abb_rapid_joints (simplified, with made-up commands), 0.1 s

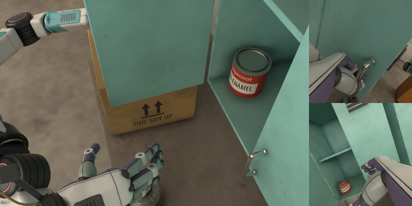R joints 127 119 -39 132 -75 88 -92, 171 -414 757, 81 44 -39, 55 -81 22, 93, tips 15 -10 122, 21 103 119, 4 105 123, -13 105 119, -28 101 98. L joints 78 28 -68 93 136 -63 15, 387 -99 525, -80 -39 -44, -44 90 -1, 0, tips 13 -45 120, 21 -50 120, 4 -49 120, -12 -53 120, -28 -50 106. Torso joints 649. Camera 32 -644 1231, 42 44 -80, 69 -72 -4
T_ROB_R: MoveAbsJ [126.7,119.1,-39.5,131.6,-75.2,88.1,-92.3], v10, fine, tool0;
T_ROB_R: g_MoveTo 93.1;
T_ROB_R: Set_thumb [14.8,-9.7,122.0];
T_ROB_R: Set_index [21.3,103.4,119.1];
T_ROB_R: Set_middle [3.9,105.1,122.9];
T_ROB_R: Set_ring [-12.6,105.4,119.5];
T_ROB_R: Set_little [-28.4,101.5,98.4];
T_ROB_L: MoveAbsJ [78.2,27.6,-68.5,93.3,135.8,-62.6,15.0], v10, fine, tool0;
T_ROB_L: g_MoveTo 0.0;
T_ROB_L: Set_thumb [13.3,-44.6,120.4];
T_ROB_L: Set_index [20.7,-49.9,119.5];
T_ROB_L: Set_middle [3.6,-48.8,120.5];
T_ROB_L: Set_ring [-12.3,-52.6,119.9];
T_ROB_L: Set_little [-27.8,-50.1,106.2];
Set_torso [649.0];

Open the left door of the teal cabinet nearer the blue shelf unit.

T_ROB_R: MoveAbsJ [126.6,119.1,-39.7,131.6,-75.3,88.0,-92.4], v10, fine, tool0;
T_ROB_L: MoveAbsJ [78.3,26.9,-68.3,91.2,136.4,-64.7,14.1], v100, fine, tool0;
T_ROB_L: Set_thumb [20.6,-79.3,97.5];
T_ROB_L: Set_index [19.0,-31.6,110.1];
T_ROB_L: Set_middle [4.6,-42.0,116.6];
T_ROB_L: Set_ring [-11.1,-45.1,116.7];
T_ROB_L: Set_little [-27.6,-50.9,106.6];
